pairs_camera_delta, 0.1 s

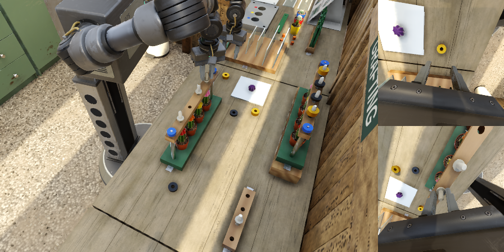R 66 -188 979, 0 63 78, -95 24 -19, 23. L 187 -329 1195, 0 62 78, -86 -40 32, 48. Camera 847, 0 -63 -78

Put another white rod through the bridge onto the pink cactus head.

R: grip=+5 | L: position x=+0 y=+0 z=+0
